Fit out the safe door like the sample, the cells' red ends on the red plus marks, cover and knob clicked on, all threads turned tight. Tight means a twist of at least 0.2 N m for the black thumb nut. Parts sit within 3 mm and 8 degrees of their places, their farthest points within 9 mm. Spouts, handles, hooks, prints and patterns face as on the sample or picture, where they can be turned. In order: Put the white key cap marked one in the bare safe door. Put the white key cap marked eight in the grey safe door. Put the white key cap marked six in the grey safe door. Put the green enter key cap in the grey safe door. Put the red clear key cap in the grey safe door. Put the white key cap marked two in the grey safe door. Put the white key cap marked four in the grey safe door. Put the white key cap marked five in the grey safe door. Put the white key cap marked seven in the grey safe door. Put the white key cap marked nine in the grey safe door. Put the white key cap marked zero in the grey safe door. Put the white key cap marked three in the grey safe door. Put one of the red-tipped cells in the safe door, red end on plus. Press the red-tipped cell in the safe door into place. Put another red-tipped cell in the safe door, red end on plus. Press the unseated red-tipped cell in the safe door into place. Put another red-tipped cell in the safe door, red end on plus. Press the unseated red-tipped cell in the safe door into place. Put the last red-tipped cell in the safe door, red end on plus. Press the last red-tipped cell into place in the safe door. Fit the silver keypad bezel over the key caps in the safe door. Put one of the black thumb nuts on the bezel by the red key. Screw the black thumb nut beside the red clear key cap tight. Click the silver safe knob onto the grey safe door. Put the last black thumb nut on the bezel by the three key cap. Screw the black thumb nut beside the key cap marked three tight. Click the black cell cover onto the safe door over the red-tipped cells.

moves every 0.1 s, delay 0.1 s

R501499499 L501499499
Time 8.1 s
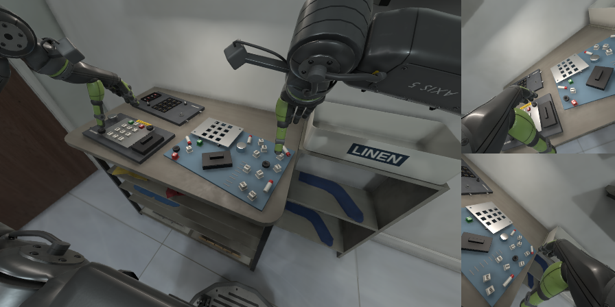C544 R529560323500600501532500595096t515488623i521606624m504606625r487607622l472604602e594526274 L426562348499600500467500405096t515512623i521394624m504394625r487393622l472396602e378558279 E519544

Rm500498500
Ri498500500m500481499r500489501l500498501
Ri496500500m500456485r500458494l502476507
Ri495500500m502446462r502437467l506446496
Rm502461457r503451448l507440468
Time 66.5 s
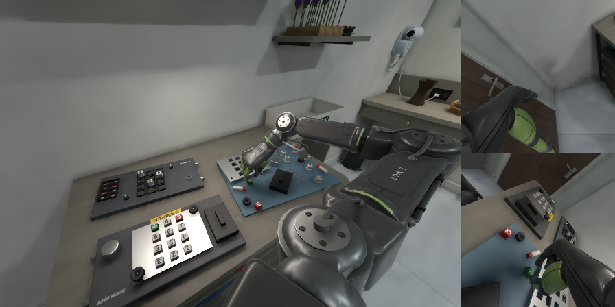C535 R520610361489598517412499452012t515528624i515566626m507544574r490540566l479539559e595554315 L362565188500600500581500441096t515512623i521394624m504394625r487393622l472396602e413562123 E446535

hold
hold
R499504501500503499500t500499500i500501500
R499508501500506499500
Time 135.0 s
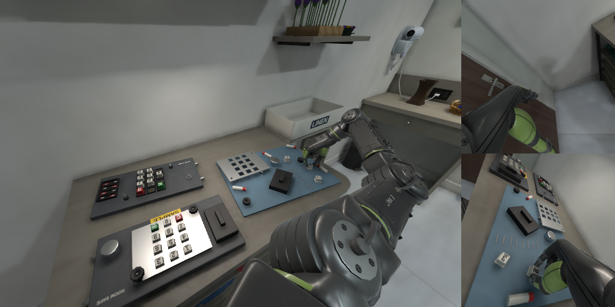C535 R584613385499600500401499510005t515532624i516560625m507544569r490540562l479539556e594575315 L362565188500600500581500441096t515512623i521394624m504394625r487393622l472396602e413562122 E446535

R487474498500499500500
R475473494500498500500m500500497r500501497l500501498
R460479490500497500500
R446488488500495500500
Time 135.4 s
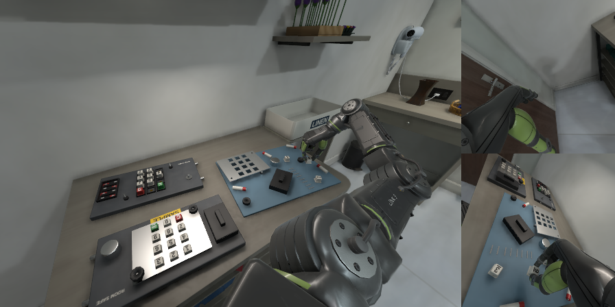C535 R578604383499600500400499509005t515532624i516560625m507544566r490540559l479539553e594574314 L362565188500600499581500441096t515512623i521394624m504394625r487393622l472396602e413562122 E446535

R437495486500494500500m500501498r500501499l500501499
R432498486500494500500e497506502
R430499486499494501500e494503508
R429499486499493501500r499501499l500501499e492497513
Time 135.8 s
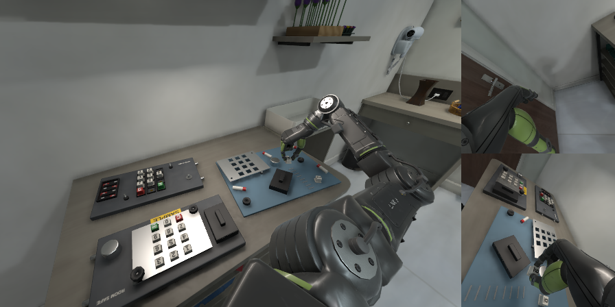C535 R554601378500600500400500501006t515532624i516560625m507545563r490542557l478541552e595576314 L362565188500600499581500441096t515512623i521394624m504394625r487393622l472396602e413562122 E446535

R429500487500493501500e489494518
R429500488500494501500e485489523
R429500489500494501500e481487526
R429500489500493501500
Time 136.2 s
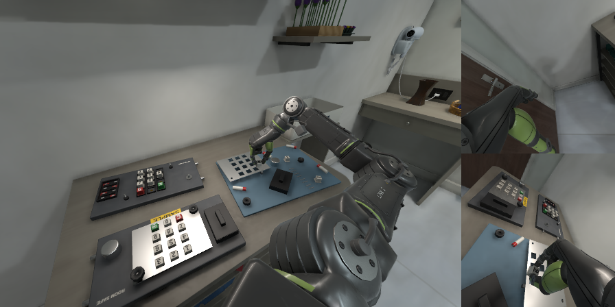C535 R524600372500600500400500491006t515532624i516560625m507545563r490542556l478542551e590573321 L362565188500600500581500441096t515512623i521394624m504394625r487393622l472396602e414562122 E446535

R428500490500493501500
R429501491500494501500
R429500492500494501500
R429500493500494500500
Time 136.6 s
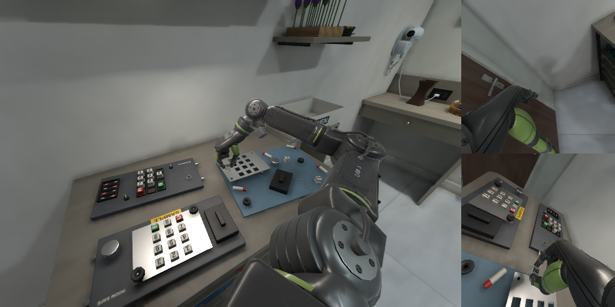C535 R494601367500600499402500481006t515532624i516560625m507545563r490542556l478542551e578564334 L362566188500600500581500441096t515512623i521394624m504394625r487393622l472396602e414562122 E446535

R428500494501494500500
R428500494501494501500
R430500495500493501500
R433500496500494501500e437484513
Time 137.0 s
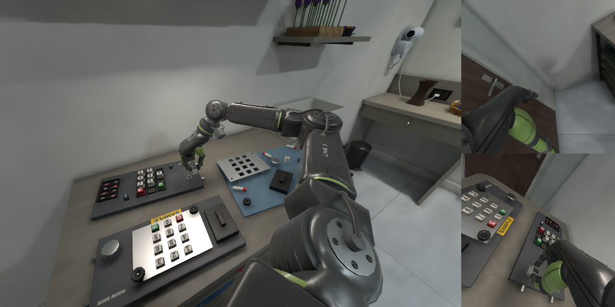C535 R464601364501600499404500472006t515532624i516560625m507545563r490542556l478542551e555554347 L362566188500600499581500441096t515512623i521394624m504394625r487393622l472396602e414562122 E446535

R441503497501495501500e443488507
R453506499501496501500
R469512500501497501500
R484517500
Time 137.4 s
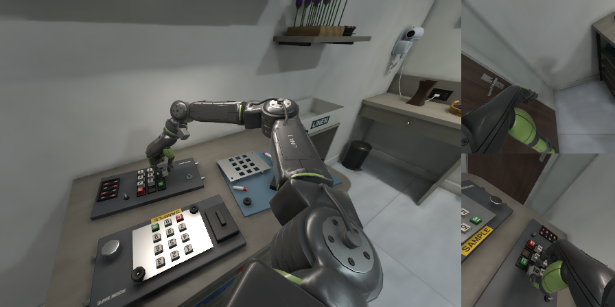C535 R439602362501600499407500464006t515532624i516560625m507545563r490542556l478542551e531549351 L362566188500600499581500441096t515512623i521394624m504394625r487393622l472396602e414562122 E446535

R494517500
R499511501
R501504501
hold
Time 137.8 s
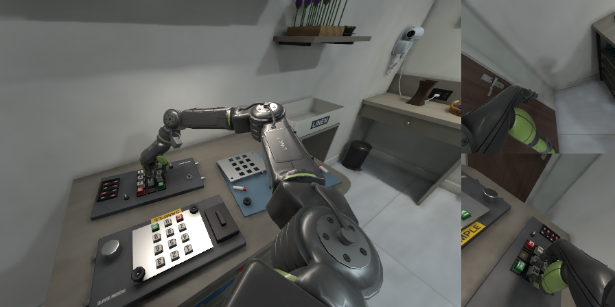C535 R434609362500600500407500463006t515532624i516560625m507545563r490542556l478542551e526552351 L362565188500600499581500441096t515512623i521394624m504394625r487393622l472396602e414562122 E446535

hold
R501499500
hold
R502499500
R503499499
hold
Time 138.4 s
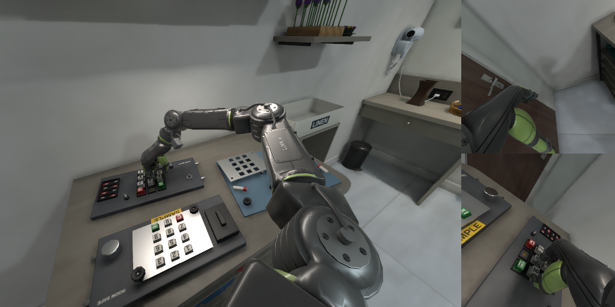C535 R434609362500600500407500463006t515532624i516560625m507545563r490542556l478542551e526552351 L362565188500600500581500441096t515512623i521394624m504394625r487393622l472396602e414562122 E446535

R501499500
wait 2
R500500500
R500502500
R500504500
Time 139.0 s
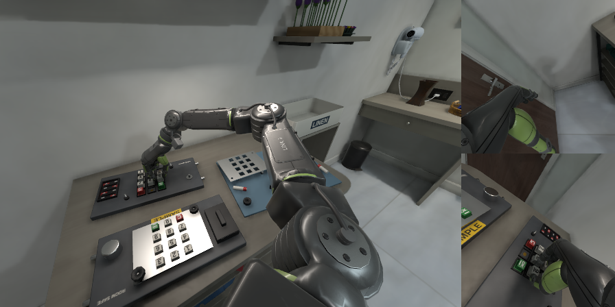C535 R435610362500600500407500463006t515532624i516560625m507545563r490542556l478542551e527552351 L362565188500600500581500441096t515512623i521394624m504394625r487393622l472396602e414562122 E446535

R501506500
R501504500
hold
hold
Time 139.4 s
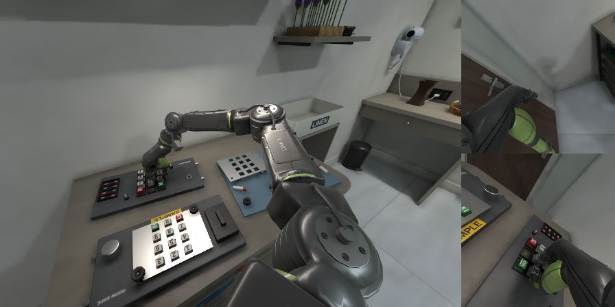C535 R434611362500600500407500463006t515532624i516560625m507545563r490542556l478542551e526553351 L362565188500600500581500441096t515512623i521394624m504394625r487393622l472396602e414562122 E446535

hold
Rt501506499i500495499
Rt501500500i500499500
Rt500498500i500502500
Rt500497500i500503500
hold
Ri500502500
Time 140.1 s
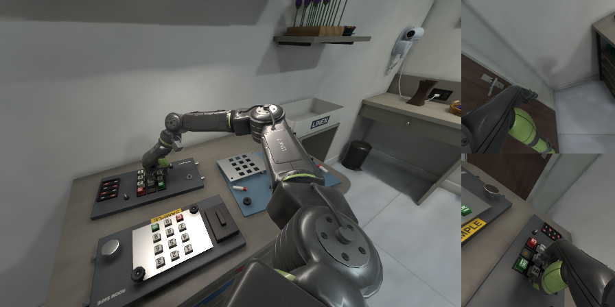C535 R434612362500600500407500463009t516529624i516561625m507545563r490542556l478542551e526553351 L362565188500600500581500441096t515512623i521394624m504394625r487393622l472396602e414562122 E446535

Rt500501500
Rt500501500i500502500
R500498500i500503500
R500495500
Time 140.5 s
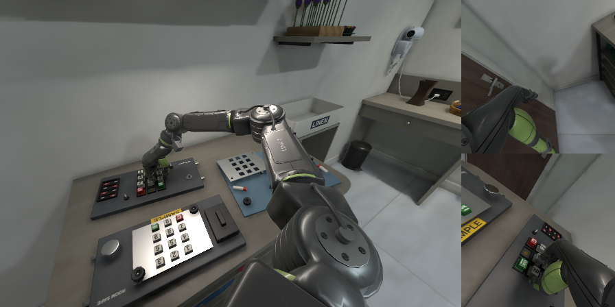C535 R434612362500600500407500463009t516529624i516562625m507545563r490542556l478542551e526553351 L362565188500600500581500441096t515512623i521394624m504394625r487393622l472396602e414562122 E446535

R500490500
R501484500i499502501m500500501r500500501l500500501
R505481502t500499500m500499505r500500503l500499504e505491499
R513483504m500500506r500499503l500499503e509492500
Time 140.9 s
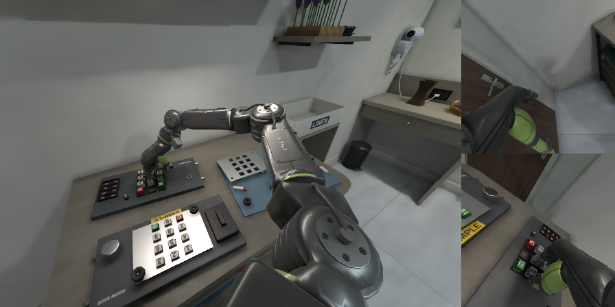C535 R434608362500600500407500463011t516529624i516565625m507545563r490542556l478542551e527552351 L362565188500600499581500441096t515512623i521394624m504394625r487393622l472396602e414562122 E446535

R525489509499501500500m500498505r500498506l501498505e522496499
R540495515499502500500m500500506r500499505l500500503
R553498520500503500500l500500503
R563498523500504500500m500500502r500500502
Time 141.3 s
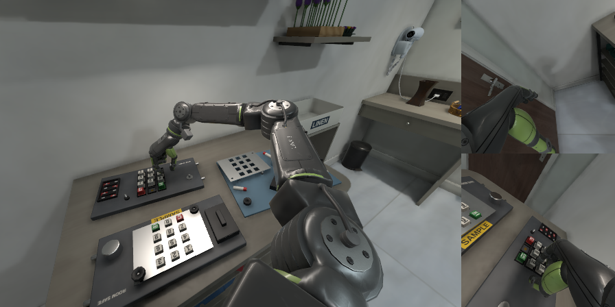C535 R445604366500600499407500464011t516528624i515566626m507543571r490541563l478540556e536550351 L362566188500600500581500441096t515512623i521394624m504394625r487393622l472396602e414562122 E446535

R569499524500504500500m499500502r500500502l501500501
R570499523500504500500l501500501
R570499522500504500500r500500502
R570499522500504499500l500499501
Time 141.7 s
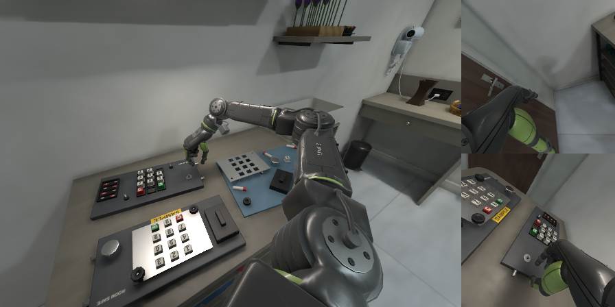C535 R472603376499600500405499470011t515528624i515566626m506543574r490541565l478540558e557556346 L362565188500600500581500441096t515512623i521394624m504394625r487393622l472396602e414562122 E446535

R571499521500504499500
R571499520500504499500
R571499519500504499500l501500501
R571499518500504499500e520512484
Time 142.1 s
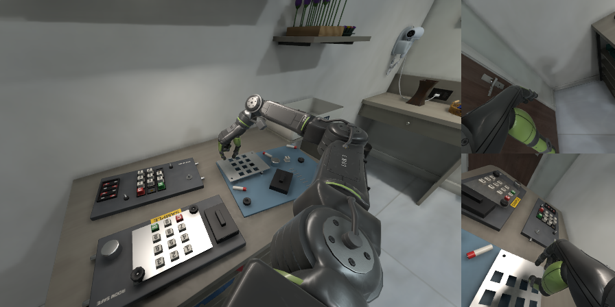C535 R503603385499600500403499476011t515528624i515566626m506543574r490541566l478539559e574561338 L362565188500600500581500441096t515512623i521394624m504394625r487393622l472396602e414562122 E446535

R571500518500504499500e515512487
R571499517500504500500
R569499516500504500500
R568499514500504499500
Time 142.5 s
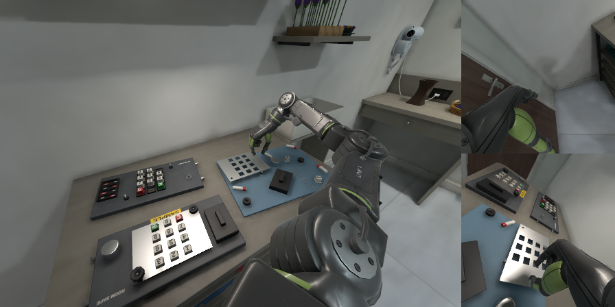C535 R534603393498600500402499482011t515528624i515566626m506543574r490541567l479539560e581566332 L362565188500600500581500441096t515512623i521394624m504394625r487393622l472396602e414562122 E446535

R559500512500504498500
R546503509
R530508506500501499500
R516513504500501499500
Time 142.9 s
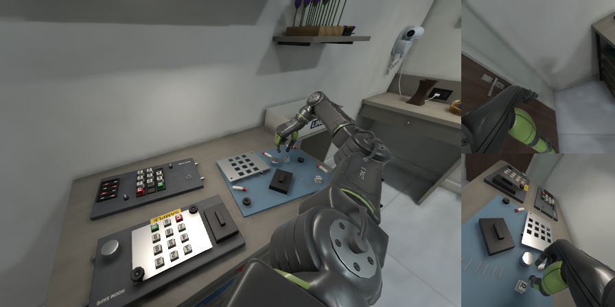C535 R559604398499600500401499488011t515528624i515566626m506543574r490541567l479539560e581565332 L362565188500600500581500441096t515512623i521394624m504394625r487393622l472396602e413562122 E446535

R506513503
R501508501
R499503500
hold
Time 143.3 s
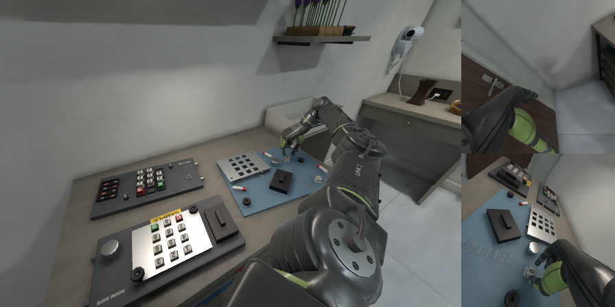C535 R564609399499600500401499488011t515528624i515566626m506543574r490541567l479539560e580565333 L362565188500600500581500441096t515512623i521394624m504394625r487393622l472396602e413562122 E446535

hold
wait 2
R498499500
R497499500
hold
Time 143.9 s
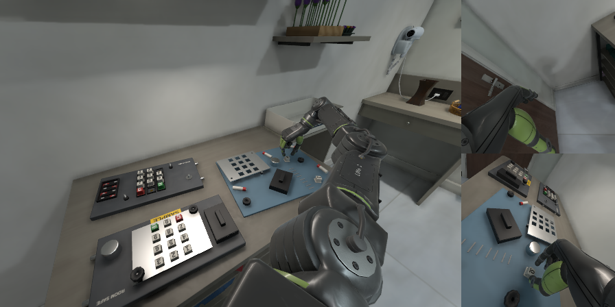C535 R564610399499600500401499488011t515528624i515566626m506543574r490541567l479539560e580565333 L362565188500600499581500441096t515512623i521394624m504394625r487393622l472396602e413562122 E446535

hold
R499499500
hold
R499501500t500499500i500501499
R499505499
R499508499
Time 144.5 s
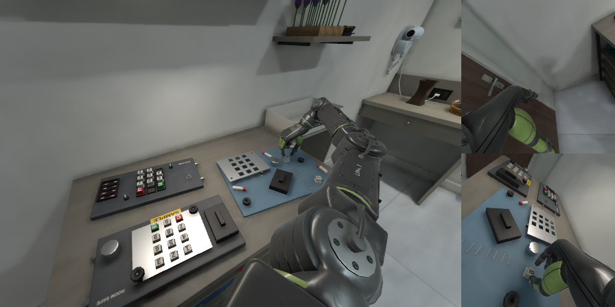C535 R564610399499600500401499488012t515528624i516566625m506543574r490541567l479539560e580565333 L362565188500600499581500441096t515512623i521394624m504394625r487393622l472396602e413562122 E446535

R499509500
R500508500
hold
hold
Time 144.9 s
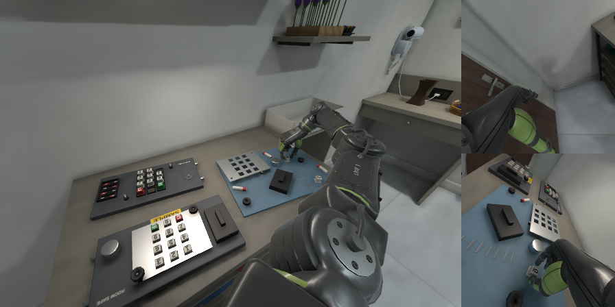C535 R564614399499600500401499488013t515527624i516566625m506543574r490541567l479539560e580565332 L362565188500600499581500441096t515512623i521394624m504394625r487393622l472396602e413562122 E446535

hold
Rt500505500i500498501
hold
Ri500496500
Rt500504500i500494500
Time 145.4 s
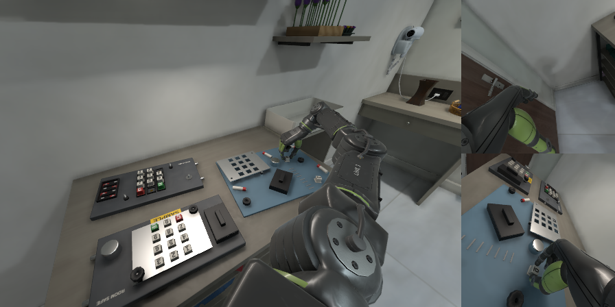C535 R564614399499600500401499488008t515531624i516565626m506543574r490541567l479539560e580565332 L362565188500600500581500441096t515512623i521394624m504394625r487393622l472396602e413562122 E446535

Rt500504500i500494500
Rt500501499i500498499
Rt500505498i501494497m500500498r500500498l500500499
Rt500510496i501490496m500500497r500500497l500500497
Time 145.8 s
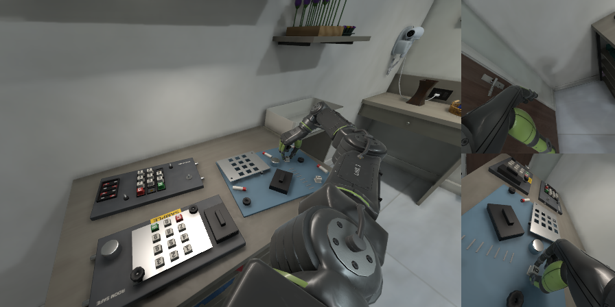C535 R564614399499600500401499488006t515532624i516562626m506543574r490541567l479539560e580565332 L362565188500600500581500441096t515512623i521394624m504394625r487393622l472396602e413562122 E446535

R499498500t501512497i501490497r500500497
R499494500m500500497r500500497l501501497
R497488500m500500497r500500497
R495480499t501510497m500500497r500500497l501501498
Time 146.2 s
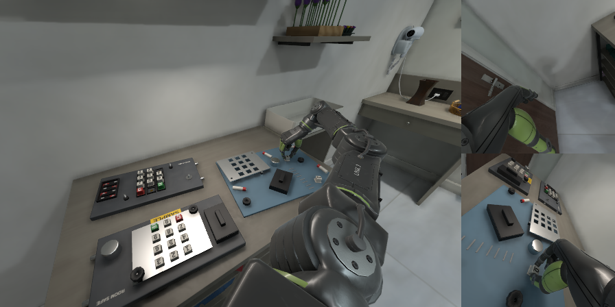C535 R564613399499600500401499488005t515533624i515561625m506544571r490541563l479540556e580565332 L362565188500600499581500441096t515512623i521394624m504394625r487393622l472396602e413562122 E446535

R488476496500499500500m500500497r500500497l500500498
R476475491500498500500
R461478487500498500500m500500497r500501497l500500498e507508494
R447486482499497500500
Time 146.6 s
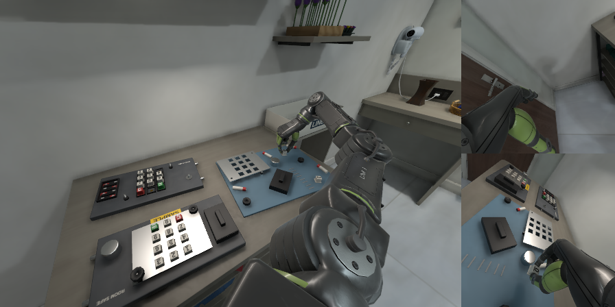C535 R557603396499600500401499487005t515533624i515561625m506544567r490540559l479540554e582565331 L362565188500600499581500441096t515512623i521394624m504394625r487393622l472396602e413562122 E446535

R437494478499497500500m500500497r500501498l500501498
R432498476500496500500
R430499475500496500500m500501498r500501498
R429500475499496501500
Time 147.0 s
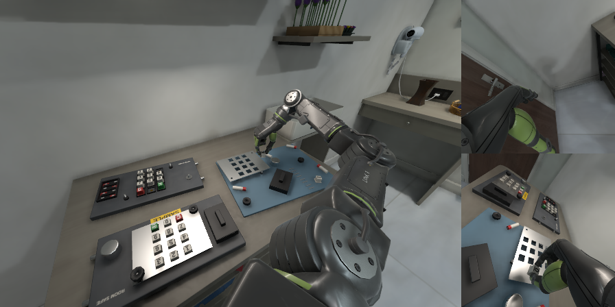C535 R530600387500600500402500481005t515533624i515562625m506544564r490542557l478541552e584567329 L362565188500600499581500441096t515512623i521394624m504394625r487393622l472396602e414562122 E446535

R429501475499496501500
R429500475500496501500
R430500476500496501500
R430501476500496501500
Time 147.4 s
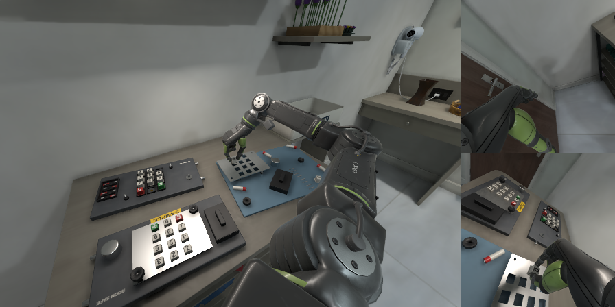C535 R500600376500600500403500476005t515533624i515562625m506545563r490542556l478541551e578563334 L362565188500600499581500441096t515512623i521394624m504394625r487393622l472396602e414562122 E446535

R429501476500496500500
R429501475500496500500e456482522
R429500476500497501500e453480520
R430499476500497501500
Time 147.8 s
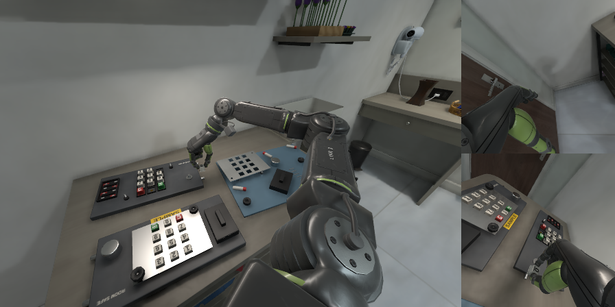C535 R471601366501600500405501470005t515533624i515562625m506545563r490542556l478541551e563557344 L362565188500600499581500441096t515512623i521394624m504394625r487393622l472396602e414562122 E446535

R432500476500496501500
R434501477500496501500
R441503480500497501500e447489505
R453508484500498501500e455494502
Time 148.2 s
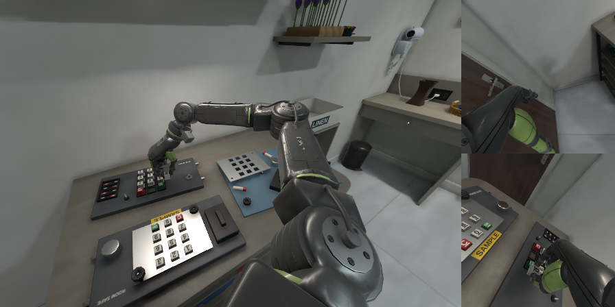C535 R442601355500600499407500464005t515533624i515562625m506545563r490542556l478541551e540551350 L362566188500600499581500441096t515512623i521394624m504394625r487393622l472396602e414562122 E446535

R467512489500498501500
R483518494
R494517498
R499511501
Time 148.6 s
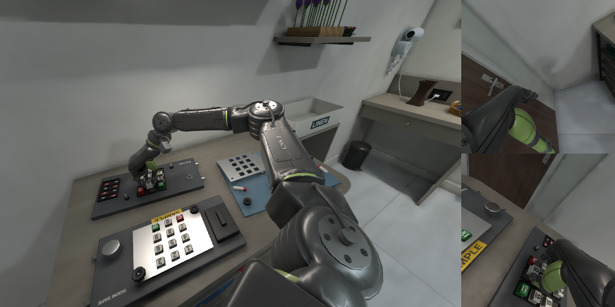C535 R430607351500600499407500462005t515533624i515562625m506545563r490542556l478541551e525550351 L362566188500600500581500441096t515512623i521394624m504394625r487393622l472396602e414562122 E446535

R501505501
R501501500
hold
hold
R501499500
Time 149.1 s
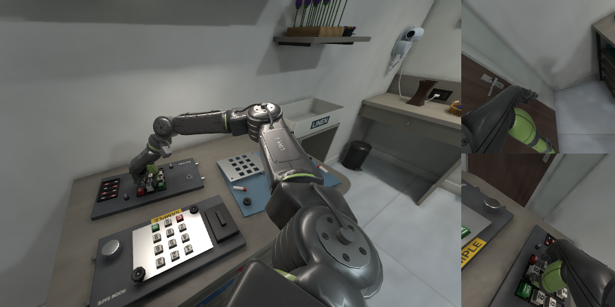C535 R429610351500600499407499462005t515533624i515562625m506545563r490542556l478541551e524552351 L362566188500600500581500441096t515512623i521394624m504394625r487393622l472396602e414562122 E446535

hold
R502499500
R503499500
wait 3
R502501500
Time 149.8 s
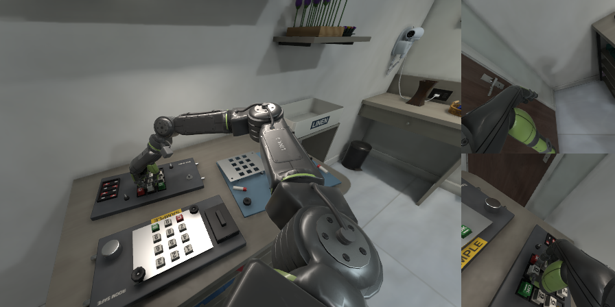C535 R430610351500600499407499462005t515533624i515562625m506545563r490542556l478541551e525552351 L362566188500600500581500441096t515512623i521394624m504394625r487393622l472396602e414562122 E446535

R502502501500501500500
R502505501
R501506500
R501504500
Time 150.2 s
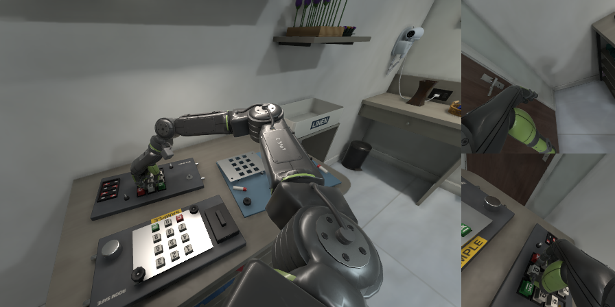C535 R430611351500600499407499463005t515533624i515561625m506545563r490542556l478541551e525552351 L362566188500600500581500441096t515512623i521394624m504394625r487393622l472396602e414562122 E446535

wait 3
Rt500508498i501493498r500501500
Rt500503499i500497499
Rt500499500i500501500r500499500
Rt500497500i500503500r500499500
hold
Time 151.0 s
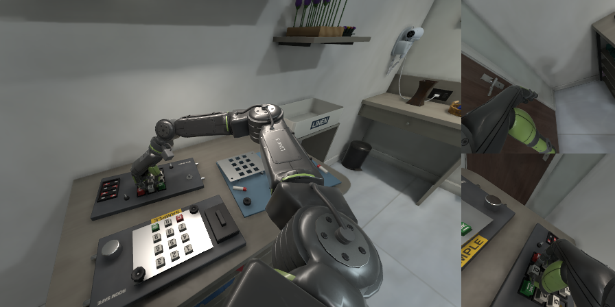C535 R430612352500600499407499463007t515532624i515562625m506545563r490543556l478541551e525553351 L362566188500600500581500441096t515512623i521394624m504394625r487393622l472396602e414562122 E446535

R501500500
Rt500498500
R501499500
R501498500t500497500i500502500
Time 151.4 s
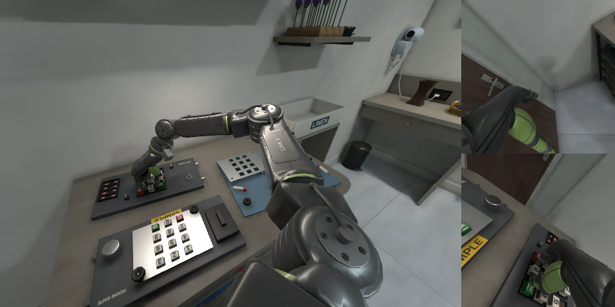C535 R430612352500600499407499463008t516532624i516564625m506545563r490542556l478541551e525553351 L362566188500600500581500441096t515512623i521394624m504394625r487393622l472396602e414562122 E446535

R501497500
R501494500t500497501i499502500
R501488500i499500500
R502482501m500499503r500499502l500499501
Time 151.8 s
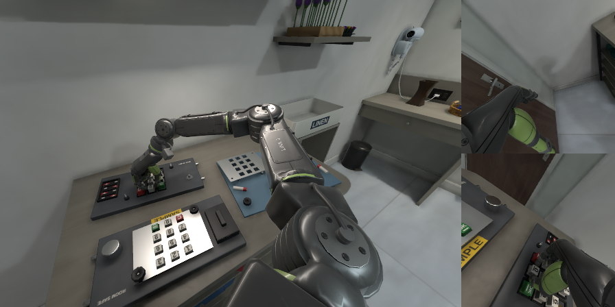C535 R430611352500600499407500463011t515529624i515565625m506545563r490542556l478541551e525553351 L362566188500600500581500441096t515512623i521394624m504394625r487393622l472396602e414562122 E446535

R508482503501503501500m500498504r500499504l501497503
R517485505502507501500m500497505l501498505e520490499
R531491510502512501500m500500506r500499506e535492498
R543496515503517501500m500501505l500500503
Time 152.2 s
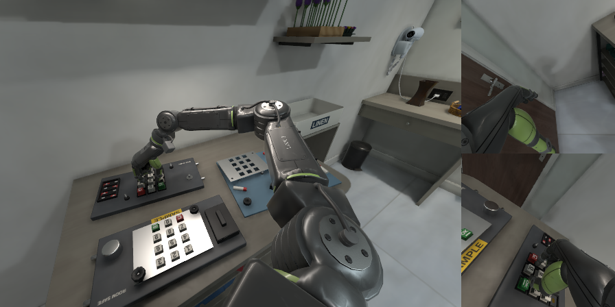C535 R434604353499600501405499468011t515528625i515566625m506542567r490541560l479539554e530549351 L362566188500600499581500441096t515512623i521394624m504394625r487393622l472396602e414562122 E446535

R555499518504522500500r500500504
R562499518505524500500m500500502r500500502l500500502
R565499517505525500500m500500502r500500502
R565499515505526499500m500500502l500500502
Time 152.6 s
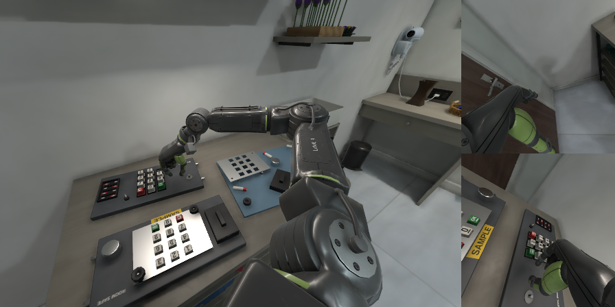C535 R455604360499600507400499497012t515528625i515565625m506543572r491540565l479539558e554552347 L362566188500600500581500441096t515512623i521394624m504394625r487393622l472396602e414562122 E446535

R565499514505526498500m500501502
R566499513505526498500
R567500511505526497500e541534465
R567499510505526496500e536535463
